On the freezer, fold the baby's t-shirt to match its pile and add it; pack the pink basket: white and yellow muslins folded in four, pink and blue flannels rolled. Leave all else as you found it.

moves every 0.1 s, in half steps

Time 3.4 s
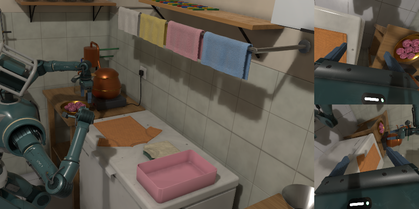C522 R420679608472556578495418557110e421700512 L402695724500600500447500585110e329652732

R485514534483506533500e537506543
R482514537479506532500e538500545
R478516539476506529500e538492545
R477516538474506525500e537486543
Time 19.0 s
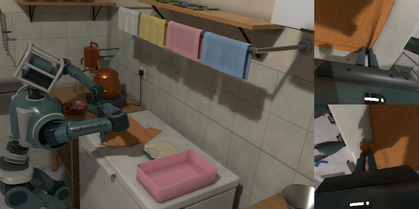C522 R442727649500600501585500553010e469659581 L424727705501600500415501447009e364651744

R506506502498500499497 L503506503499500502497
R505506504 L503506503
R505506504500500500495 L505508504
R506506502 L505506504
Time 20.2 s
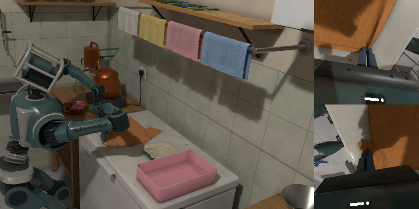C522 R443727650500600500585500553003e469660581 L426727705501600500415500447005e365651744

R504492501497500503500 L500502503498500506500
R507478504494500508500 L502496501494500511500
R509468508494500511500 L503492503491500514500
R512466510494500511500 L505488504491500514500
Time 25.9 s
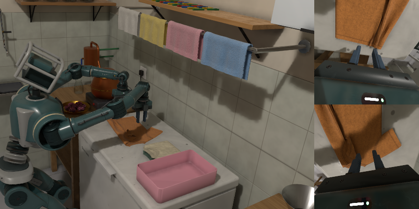C522 R493708681500600500585500553034e463659612 L455708724492600496415491448034e385652731

R518514512511526499500 L517516511499482494500
R524516515513530500500 L521518512499480494500
R523516516514532501500 L521516509499480494500
R521516515514532501500 L521516509498478493500
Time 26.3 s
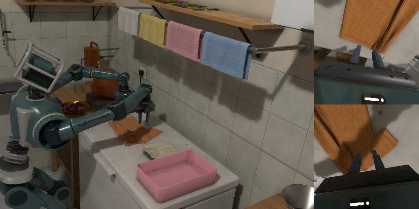C522 R497711684501600509594496533034e464661612 L459711726497600494423494436034e386655731

R523516516514532499500 L520518511498478493497
R523516516514530499500 L521516512499480494500
R523516516513530500500 L521514512499480494500
R524516515513530500500 L520516511498478493500
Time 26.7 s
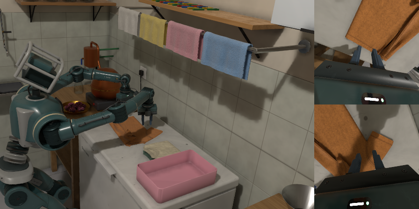C522 R502715687504598519599494509034e465664611 L464715728503600493435497424031e388657731

R523516516514530499500 L518518512498478493500
R524516515514532499500 L520516511499480494500
R524516515513532500500 L521516509499480494500
R524516515513530500500 L520516511499480494500
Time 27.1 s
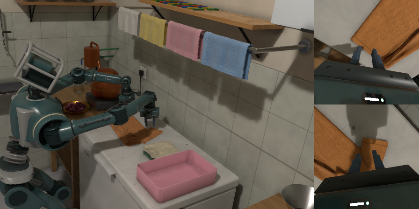C522 R507718690509596527599495485034e466666610 L468718731508599493448499415031e389660731

R523514516514530499500 L521516512499480494500
R524514515514530499500 L521516512499478494500
R523514513513530500500 L520516511499478494500
R523516513513530500500 L520516511498480493500
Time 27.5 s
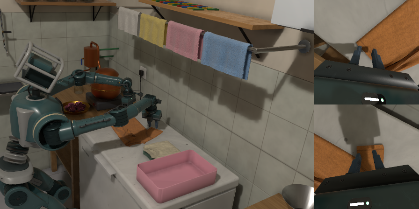C522 R513721694517593534592497462034e466669610 L473722733514599494462500407031e391663730

R523514513513528500500 L520514511498482493500
R515508507508518499500 L512508507500488497500
R506502502
hold
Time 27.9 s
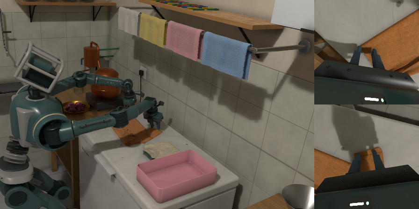C522 R516723695522590537586500449034e466670611 L475724735517598495471500404031e392664729

R500500500500500500500
R500502503 L502502501
R504508508 L507508498
R506514515 L511516496
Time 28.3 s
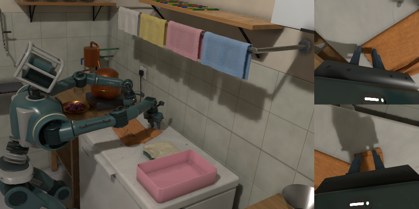C522 R516723696522590537586500449034e466671612 L476724735517598495471500404031e392665729

R505514512499498502500 L510514498
R503508505 L504508498
R500506503500500500497 L501506498500500500497
R500508503500500500508
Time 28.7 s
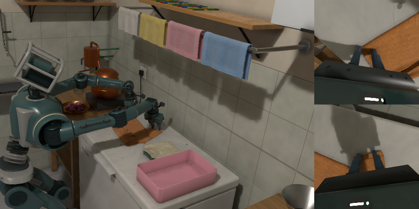C522 R517726698521591536587500450031e465673615 L477726734517598495471500404028e394667727

R503508503
R503508503
L500508500
hold
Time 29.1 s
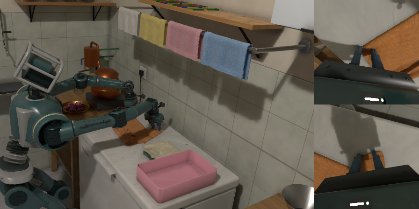C522 R517726698521591537587500450032e464673616 L477726734517598495471500404028e394667727

L500508500499500502503
hold
hold
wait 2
R502508501500500500495 L500508500500500500494
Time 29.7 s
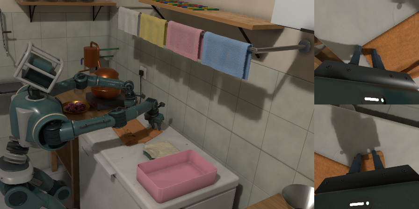C522 R517726698521591537587500450031e464673616 L477726734517598495471500404031e394667727

hold
R500508500500500500495 L500508500500500500494
L498508499
R502510501499500502496 L498508499499500502496
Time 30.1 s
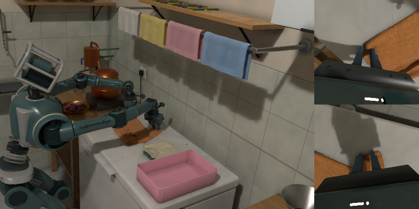C522 R517726698521590537587500450022e465673616 L477726734518598495471500404021e393667728

L500508497
R500508500499500502495 L500508497502502501495
L498508496
R500510500500500500496 L500508497500500500497
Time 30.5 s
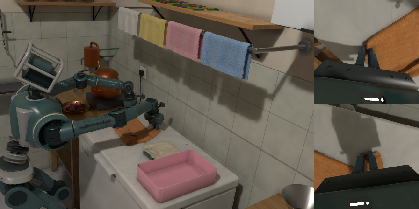C522 R517726699521590537587500450009e464673616 L477726733517598495470500405008e393666728

L500508497
R501510498497500500497 L500510497499500502497
hold
L500508497
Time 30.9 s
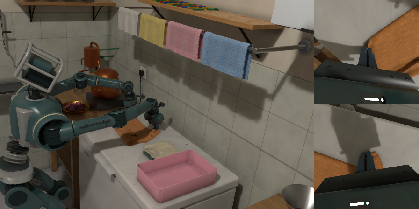C522 R517726698521591537587500450004e464673616 L477726733517598495470500404003e393666728

L498508496
hold
L498510499
hold
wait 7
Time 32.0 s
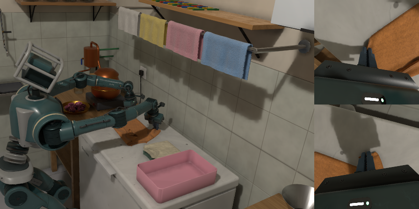C522 R517726698521591537587500450004e464673616 L477726732517598495470500405003e393666728

R498496499501506498500 L498504499505508497500
R497480497504510495500 L498500499509518492500
R494468495505512494500 L497494497510522490500
R488466493505512497500 L497490497510520490500
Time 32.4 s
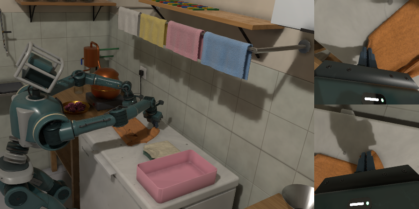C522 R516722698527589538583499444004e466670612 L476725732522597499459508409003e390664731

R485466490505512497500 L496488499510520490500
R482468488504510495500 L494488498510522490500
R477470487505510494500 L493490496512520489500
R474472484505512494500 L491490495512520489500
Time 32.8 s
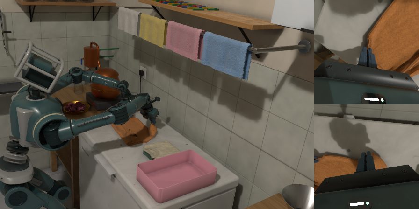C522 R511715695533586539578498437004e467663605 L475723731530595503446519418003e385660734

R470474483504512495500 L490490497510520490500
R467476480504512495500 L490492497510520490500
R465480479504512495500 L491492495510520490500
R464480478505510497500 L489492494509522489500
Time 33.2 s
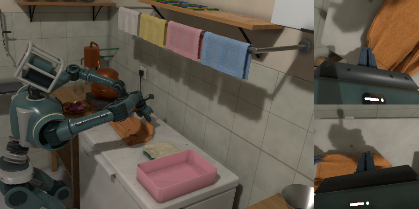C522 R504710691540583538572498430004e466656598 L473721730538592505436530429003e380657738

R462484477505510497500 L489494494509522489500
R462488477505512494500 L488494495510520490500
R459492477505512494500 L488496495510520490500
R458494476504512495500e490472481 L487496494510520490500
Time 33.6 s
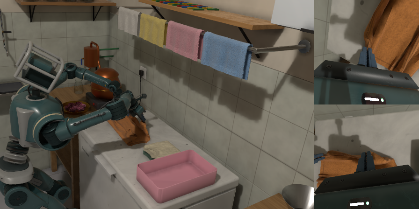C522 R495707685546580538565498424004e465650592 L470720729546589506429540443003e374656741

R459498477504512495500 L488498493510520490500
R459502477504512495500 L489500494510520490500
R462506477505512497500 L488502495510520490500
R464508478505510497500 L488502495510520490500e477492509
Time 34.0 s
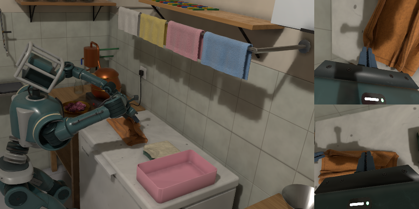C522 R487707681552577537559499419004e464646589 L468720728552585505425549456003e369655744

R464512481504510495500 L491504495512522489500
R466516482505512494500 L491504495512522489500
R468520482505512494500 L490506497510520490500
R471522484504512495500 L491506498509520489500
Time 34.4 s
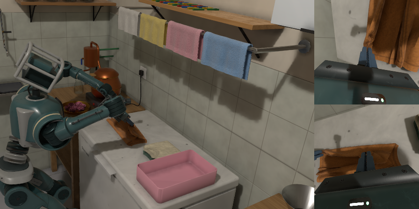C522 R479711676558573535551500414004e463645589 L466721727560580503423559475003e365655746

R475524487504512495500 L493506496509520489500
R479526488504510495500e499502517 L494510498510520490500
R483528489505510497500e499504520 L495510496510520490500
R486530491507512495500 L496510499510520490500
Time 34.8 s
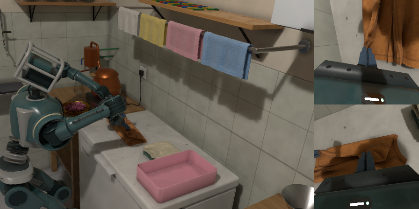C522 R474717674564570532544502410004e463646592 L464723726566575499425566491003e361657749

R491532495505512494500 L497510500512522489500
R494532498504510495500 L498510499510520490500
R497520500503506497500 L498506499507512495500
hold
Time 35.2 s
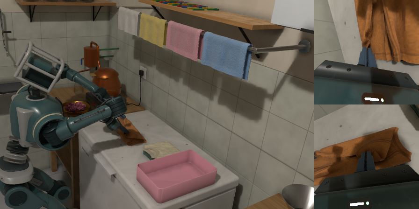C522 R473722673568567530538503408004e464649597 L464724726570571496429570504003e359660750

L500500500
R501500498
hold
hold
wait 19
